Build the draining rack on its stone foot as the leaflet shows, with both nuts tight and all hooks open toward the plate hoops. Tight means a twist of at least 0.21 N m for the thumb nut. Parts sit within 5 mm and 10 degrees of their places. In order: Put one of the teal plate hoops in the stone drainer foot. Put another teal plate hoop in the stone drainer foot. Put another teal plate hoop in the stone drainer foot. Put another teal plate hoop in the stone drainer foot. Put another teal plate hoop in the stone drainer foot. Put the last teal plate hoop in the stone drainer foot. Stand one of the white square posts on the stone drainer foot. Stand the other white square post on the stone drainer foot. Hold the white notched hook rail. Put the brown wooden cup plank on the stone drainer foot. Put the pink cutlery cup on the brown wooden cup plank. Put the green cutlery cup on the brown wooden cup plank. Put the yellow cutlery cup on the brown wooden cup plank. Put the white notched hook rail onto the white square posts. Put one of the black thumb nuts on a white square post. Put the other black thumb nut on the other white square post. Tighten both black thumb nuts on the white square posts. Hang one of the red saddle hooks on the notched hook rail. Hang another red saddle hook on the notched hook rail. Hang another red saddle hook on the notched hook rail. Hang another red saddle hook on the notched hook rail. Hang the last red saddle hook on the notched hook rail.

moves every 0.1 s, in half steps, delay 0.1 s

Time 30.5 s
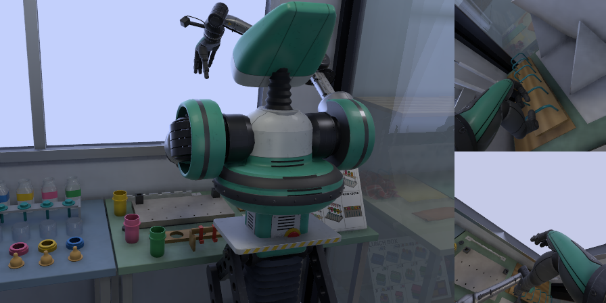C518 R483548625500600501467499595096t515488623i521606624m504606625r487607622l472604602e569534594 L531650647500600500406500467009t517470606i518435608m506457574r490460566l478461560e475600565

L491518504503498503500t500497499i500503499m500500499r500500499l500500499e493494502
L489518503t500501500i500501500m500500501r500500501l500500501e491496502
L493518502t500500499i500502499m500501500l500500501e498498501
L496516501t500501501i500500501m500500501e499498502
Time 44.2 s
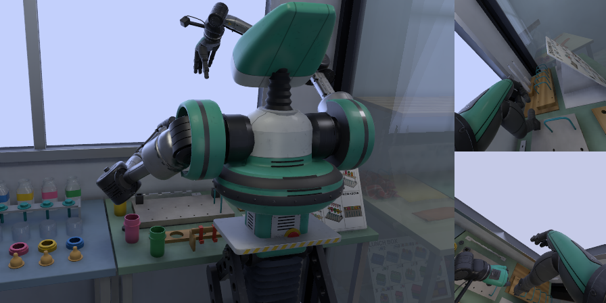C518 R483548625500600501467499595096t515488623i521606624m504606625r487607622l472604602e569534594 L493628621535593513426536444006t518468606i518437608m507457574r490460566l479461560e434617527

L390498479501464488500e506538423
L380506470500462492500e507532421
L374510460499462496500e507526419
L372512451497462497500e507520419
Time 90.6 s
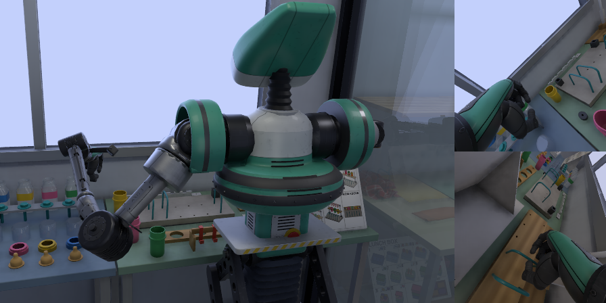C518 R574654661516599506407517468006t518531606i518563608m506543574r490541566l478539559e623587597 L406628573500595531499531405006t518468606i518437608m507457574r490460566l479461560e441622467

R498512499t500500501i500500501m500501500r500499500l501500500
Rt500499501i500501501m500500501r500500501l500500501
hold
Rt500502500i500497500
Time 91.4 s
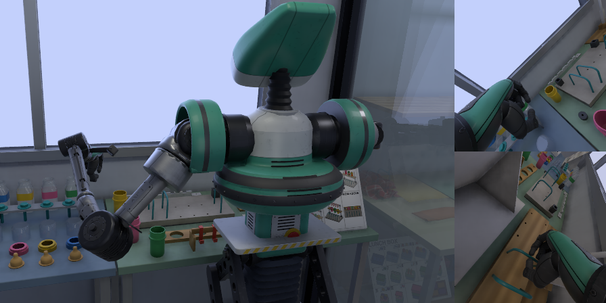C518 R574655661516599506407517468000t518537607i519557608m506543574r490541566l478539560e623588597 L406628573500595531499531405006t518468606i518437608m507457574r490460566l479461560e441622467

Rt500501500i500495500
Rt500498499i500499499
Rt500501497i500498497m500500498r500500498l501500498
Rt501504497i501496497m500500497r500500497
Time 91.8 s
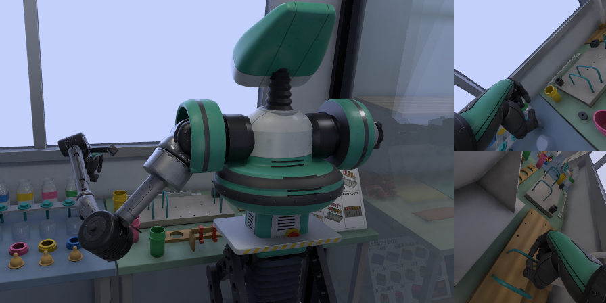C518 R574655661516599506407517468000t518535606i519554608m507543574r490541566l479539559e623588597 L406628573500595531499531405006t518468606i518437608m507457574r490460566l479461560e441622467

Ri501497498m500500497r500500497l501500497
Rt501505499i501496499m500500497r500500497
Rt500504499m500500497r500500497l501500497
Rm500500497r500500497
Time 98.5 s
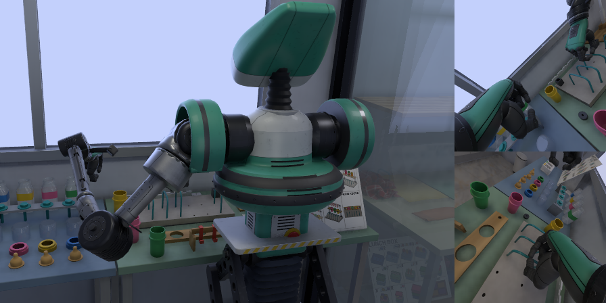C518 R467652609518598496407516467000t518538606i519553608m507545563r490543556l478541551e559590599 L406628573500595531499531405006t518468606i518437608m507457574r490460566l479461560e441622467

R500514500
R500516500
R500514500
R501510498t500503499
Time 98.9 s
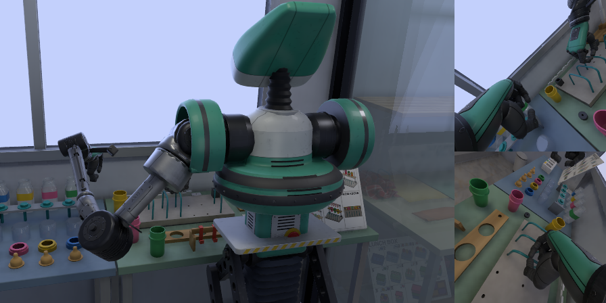C518 R467655609518598496407516467000t518538606i519553608m507545563r490543556l478541551e559592598 L406628573500595531499531405006t518468606i518437608m507457574r490460566l479461560e441622467

Rt500501500i500498499
Rt500499500i500501500
Ri500502500
R500502500t500498500i500502500
Rt500497500i499503500
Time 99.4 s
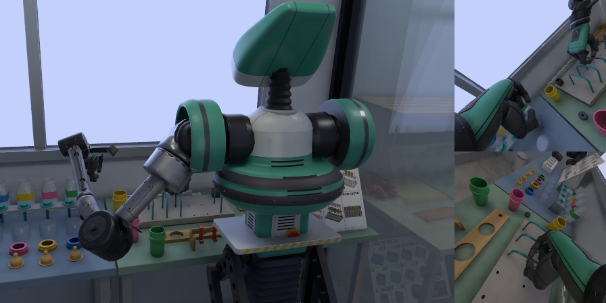C518 R467656609518598496407516467000t517537606i519554608m507545563r490543556l478541551e559592598 L406628573500595531499531405006t518468606i518437608m507457574r490460566l479461560e441622467

Rt500494501i499508500m500499502r500499501l500499501
Rt500494501m500499505r500499502l501498503
Rt500497500m500498507r500498506l501498505
Rt500501500m500499507r500499504
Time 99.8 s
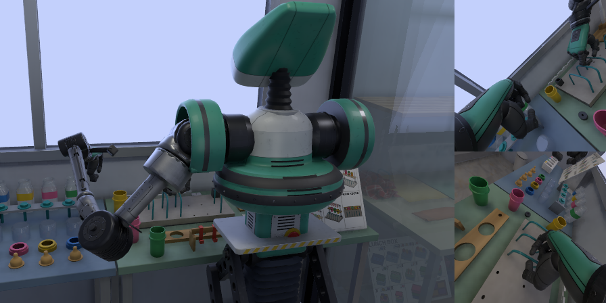C518 R467656609518598496407516467006t517531606i518561608m507544565r490542557l478540552e559592598 L406628573500595531499531405006t518468606i518437608m507457574r490460566l479461560e441622467

Rt500501500m500500506r500499507
Rr500499505l500500502
Rr500499503
Rr500500502l500500502
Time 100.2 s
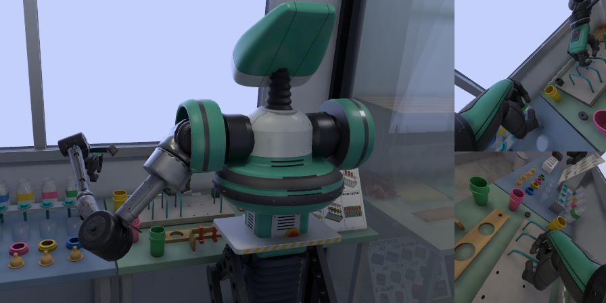C518 R467656609518598496407516467007t517531606i518563608m507543573r490540565l479539557e559592598 L406628573500595531499531405006t518468606i518437608m507457574r490460566l479461560e441622467

Rr500500501
R500498500l500500502
R500492500
R499484502
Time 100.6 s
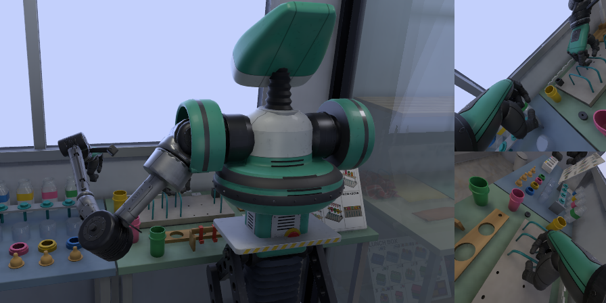C518 R467656609518598496407516467007t517531606i518563608m507543574r490540566l478539559e559592598 L406628573500595531499531405006t518468606i518437608m507457574r490460566l479461560e441622467

R505472505e508482508
R516464509t500498500i499502500e519476515
R538464519
R563472529500500500500i500501500
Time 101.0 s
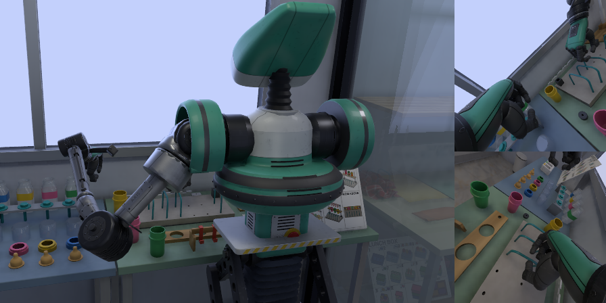C518 R468651610518598497407516467007t517531606i518563608m507544574r490540566l478539559e561589600 L405628573500595531499531405006t518468606i518437608m507457574r490460566l479461560e441622467

R585482539502500501500
R600490545502500501500
R607496547502500501500e593494515
R609498548e591492508
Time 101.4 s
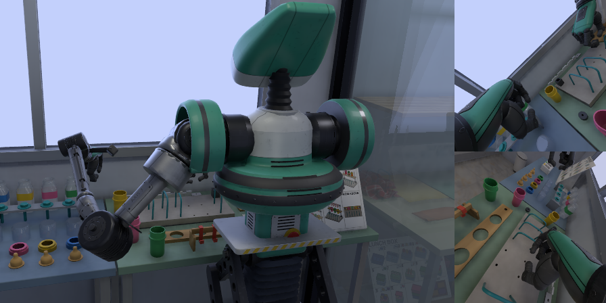C518 R488646619517599498407515467009t517530606i518564608m507544574r490540566l478539559e582587606 L406628573500595531499531405006t518468606i518437608m507457574r490460566l479461560e441622467

R607498547e587494501
R607498547502500499500e580496495
R607498549e577494490
R609498550e572494486
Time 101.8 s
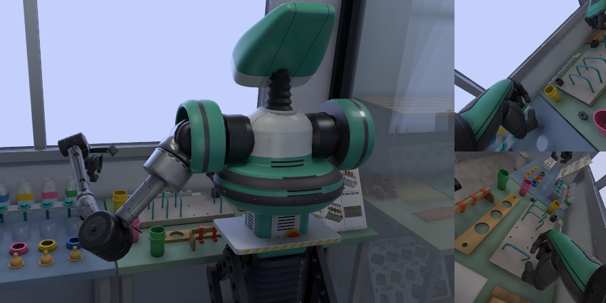C518 R510646630517599500407516468009t517530606i518564608m507544574r490540566l478539559e601585605 L406628573500595531499531405006t518468606i518437608m507457574r490460566l479461560e441622467

R609500548501498498500e566496485
R607496547502498501500e563494482
R607498547502500501500e557492482
R607496547502500499500
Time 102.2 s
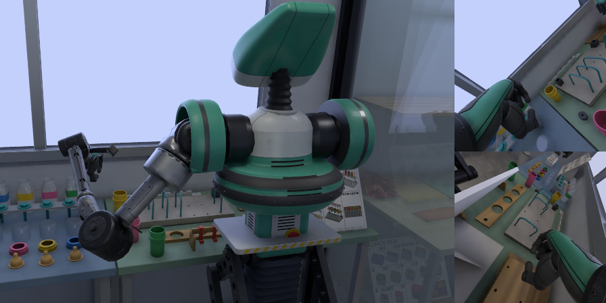C518 R530645639516599501407516467009t517530606i518564608m507544574r490540566l478539559e612585602 L406628573500595531499531405006t518468606i518437608m507457574r490460566l479461560e441622467

R607498547502500499500
R605498549
R607498547
R607496547502500499500
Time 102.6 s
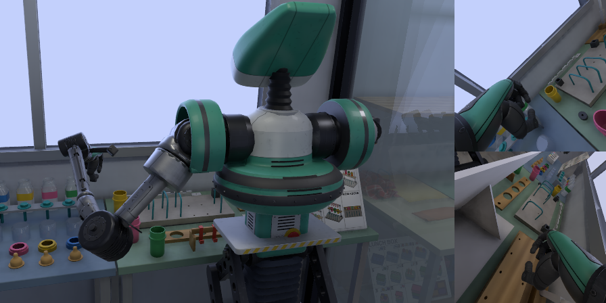C518 R556645651516599503407516468009t517530606i518564608m507544574r490540566l478539559e623584598 L406628573500595531499531405006t518468606i518437608m507457574r490460566l479461560e441622467

R607498547e519490491
R604500546502500499500e509490496
R592502541502500501500
R578510533502500501500
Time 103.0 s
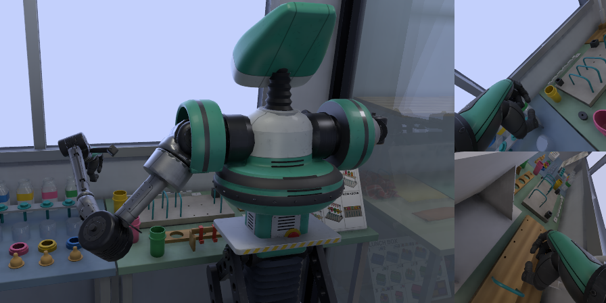C518 R576644661516599505407517468009t517530606i518564608m507544574r490540566l478539559e626583596 L406628573500595531499531405006t518468606i518437608m507457574r490460566l479461560e441623467

R554520523
R529524514
R511522505
R504516501
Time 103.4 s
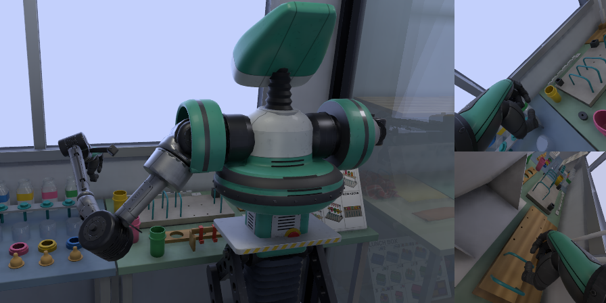C518 R588649666515599505407516468009t517530606i518564608m507544574r490540566l478539559e624585597 L406628573500595531499531405006t518468606i518437608m507457574r490460566l479461560e441622467

hold
hold
hold
hold
hold
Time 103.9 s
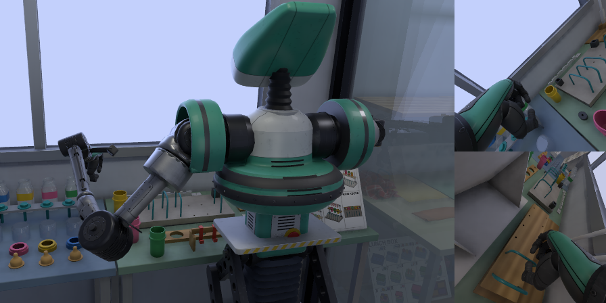C518 R589650666516599506407517468009t517530606i518564608m507544574r490540566l478539559e624585597 L406628573500595531499531405006t518468606i518437608m507457574r490460566l479461560e441622467

R498498499
hold
hold
R500500500
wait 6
R500504500t500502500i500498500
R500512500i500498499
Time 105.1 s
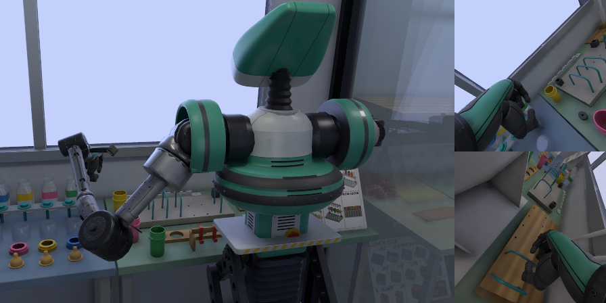C518 R588650666516599506407517468009t517530606i518564608m507544574r490540566l478539559e624585597 L406628573500595531499531405006t518468606i518437608m507457574r490460566l479461560e441622467

R500520500502500501500i500499500
R500522500t500501499i500498499
R500518500t500500501i500500501
R500512500t500500501
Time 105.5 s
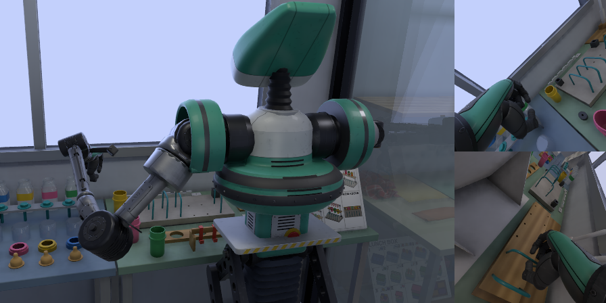C518 R588655667516599506407517468006t517532606i518562607m507544574r490540566l478539559e623587597 L406628573500595531499531405006t518468606i518437608m507457574r490460566l479461560e441622467

hold
hold
Rt500503499i500497499
Rt500505499i501494499
hold
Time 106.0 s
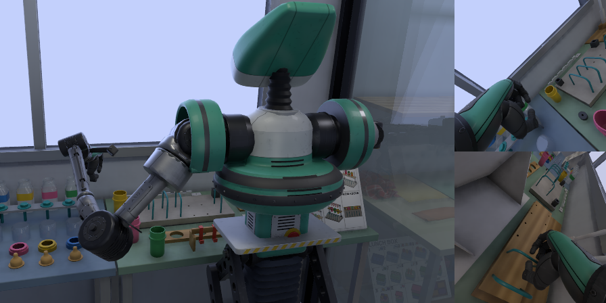C518 R588655667516599506407517468004t517533607i518561608m507544574r490540566l478539559e623587597 L406628573500595531499531405006t518468606i518437608m507457574r490460566l479461560e441622467

Ri500495500
Rt500501500i500496500
Rt500501500i500495500
Rt500497500i500499500
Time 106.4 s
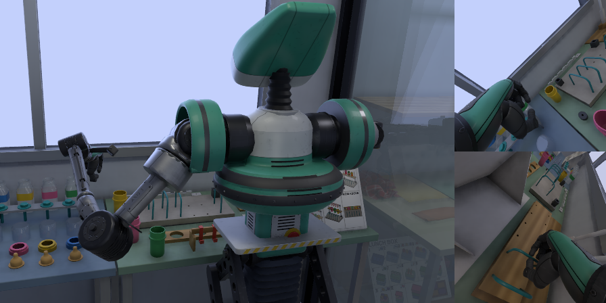C518 R588655667516599507407517468000t517536606i519555608m507544574r490540566l478539559e623587597 L406628573500595531499531405006t518468606i518437608m507457574r490460566l479461560e441622467

Rt500500499i500499499r500500499l501500499
Rt501504497i501497497m500500497r500500497l501500497
Rt501506497i501495497
Rt501505498m500500497r500500497l501500497
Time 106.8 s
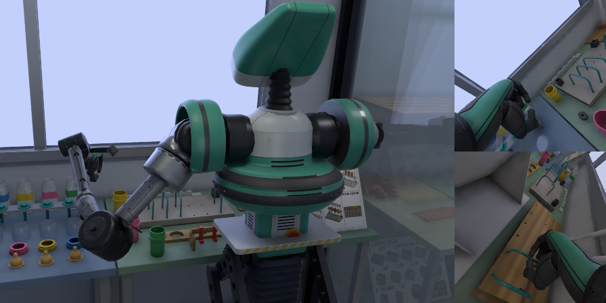C518 R588655667516599507407517468000t518536605i519554607m507544572r490540564l479539557e623587597 L406628573500595531499531405006t518468606i518437608m507457574r490460566l479461560e441622467

Rt500504499m500500497r500500497
Rm500500497r500500497l501501498
Ri501496498m500500497r500500497l500500498
Ri501495498m500500497r500500497l500500498
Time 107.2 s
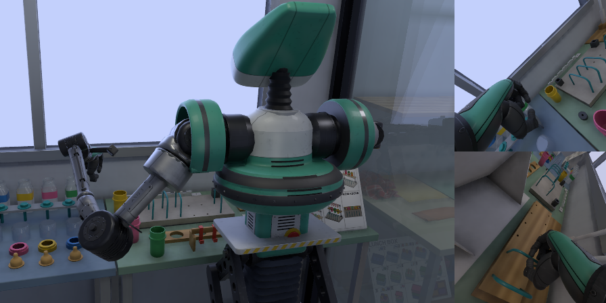C518 R588655667516599507407517468000t518537605i519553607m507544569r490540561l479539555e623587597 L406628573500595531499531405006t518468606i518437608m507457574r490460566l479461560e441622467

hold
R498494499t501505498m500500497r500501498l500501498
R500488500
R500478500
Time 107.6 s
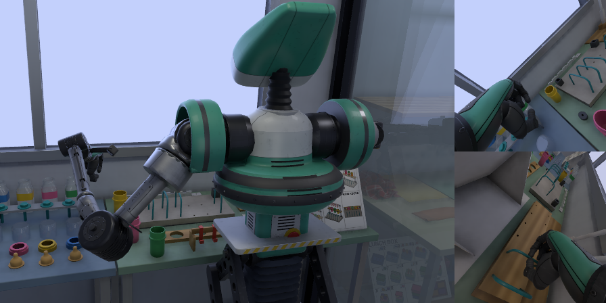C518 R588655666516599506407517468000t518537606i519553607m507544565r491540558l479540553e623587597 L406628573500595531499531405006t518468606i518437608m507457574r490460566l479461560e441622467

R500468500m500501498r499501499l500501499
R500458500
R500452500
R500460500r500501499l500501500e506480500
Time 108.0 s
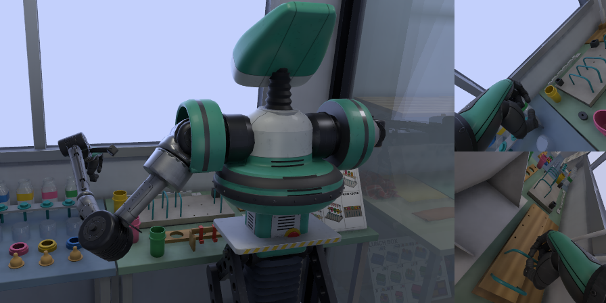C518 R588647667515599507407517468000t518537606i519553607m507545562r490541557l478541551e625584596 L406628573500595531499531405006t518468606i518437608m507457574r490460566l479461560e441622467

R500472500
R502484501
hold
hold
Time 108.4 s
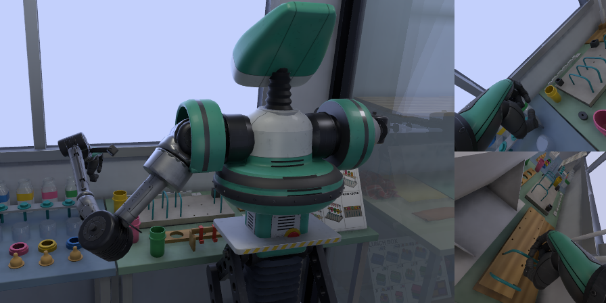C518 R588642667516599507407517468000t518537606i519553607m507545562r490542556l478542551e626582596 L406628573500595531499531405006t518468606i518437608m507457574r490460566l479461560e441622467

hold
R493490496
R483474493
R469454485
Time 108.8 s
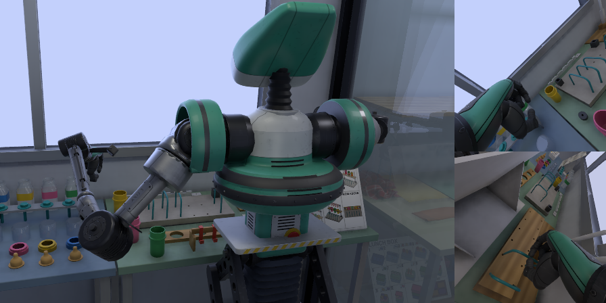C518 R587641666516599506407517468000t518537606i519553607m507545562r490542556l478542551e626582596 L406628573500595531499531405006t518468606i518437608m507457574r490460566l479461560e441622467

R452440479
R434442470500502500500
R419454464
R408472459499502502500e497488503
